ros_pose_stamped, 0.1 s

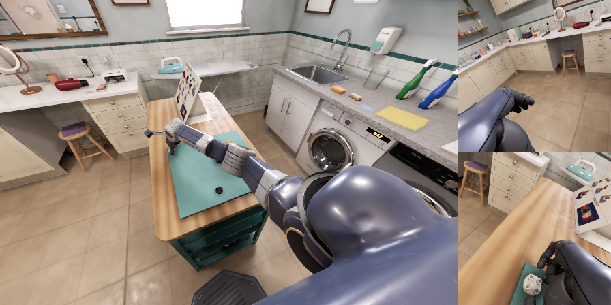R 759 -105 22, 5 21 -98, 97 -23 0, 28, tips 16 17 107, 16 76 108, 7 44 74, -10 40 66, -21 39 59. L 234 390 245, 35 -17 -92, -79 -58 -19, 96, tips 15 12 123, 21 -106 124, 4 -106 125, -13 -107 122, -28 -104 102. Base. Head -33 45. Camera 101 -43 591, 59 -39 -71, -55 -84 0
right_pose: {position: {x: 0.7592, y: -0.1051, z: 0.0223}, orientation: {x: -0.781, y: -0.615, z: -0.086, w: 0.066}}
right_gripper: {position: 0.0282}
right_thumb: {thumb_x: 0.0161, thumb_y: 0.0169, thumb_z: 0.1069}
right_index: {index_x: 0.0163, index_y: 0.0764, index_z: 0.1077}
right_middle: {middle_x: 0.0066, middle_y: 0.0437, middle_z: 0.0742}
right_ring: {ring_x: -0.0098, ring_y: 0.0402, ring_z: 0.0657}
right_little: {little_x: -0.0213, little_y: 0.0392, little_z: 0.0593}
left_pose: {position: {x: 0.2337, y: 0.3902, z: 0.2452}, orientation: {x: -0.866, y: 0.458, z: -0.200, w: 0.005}}
left_gripper: {position: 0.0960}
left_thumb: {thumb_x: 0.0150, thumb_y: 0.0120, thumb_z: 0.1231}
left_index: {index_x: 0.0211, index_y: -0.1056, index_z: 0.1242}
left_middle: {middle_x: 0.0040, middle_y: -0.1062, middle_z: 0.1253}
left_ring: {ring_x: -0.0126, ring_y: -0.1069, ring_z: 0.1215}
left_little: {little_x: -0.0282, little_y: -0.1044, little_z: 0.1022}
base: {forward: 0.0000, left: 0.0000, turn_left: 0.000}
head: {pan: -0.580, tilt: 0.791}

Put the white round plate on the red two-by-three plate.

right_pose: {position: {x: 0.7576, y: -0.1050, z: 0.0164}, orientation: {x: -0.780, y: -0.616, z: -0.085, w: 0.065}}
right_gripper: {position: 0.0270}
right_thumb: {thumb_x: 0.0161, thumb_y: 0.0179, thumb_z: 0.1069}
right_index: {index_x: 0.0163, index_y: 0.0744, index_z: 0.1076}
right_middle: {middle_x: 0.0066, middle_y: 0.0438, middle_z: 0.0739}
right_ring: {ring_x: -0.0099, ring_y: 0.0403, ring_z: 0.0660}
right_little: {little_x: -0.0212, little_y: 0.0393, little_z: 0.0594}
